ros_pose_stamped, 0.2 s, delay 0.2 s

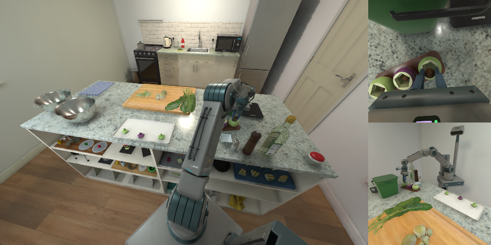R 208 -642 84, 9 -15 -98, -84 -55 1, 24. Base. Head -45 42. Camera -17 91 638, 53 -52 -67, -70 -71 0
pose: {position: {x: 0.2082, y: -0.6420, z: 0.0844}, orientation: {x: 0.877, y: -0.473, z: 0.074, w: 0.045}}
gripper: {position: 0.0243}
base: {forward: 0.0000, left: 0.0000, turn_left: 0.000}
head: {pan: -0.778, tilt: 0.730}

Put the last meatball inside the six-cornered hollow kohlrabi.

pose: {position: {x: 0.2082, y: -0.6424, z: 0.0748}, orientation: {x: 0.877, y: -0.473, z: 0.075, w: 0.046}}
gripper: {position: 0.0232}
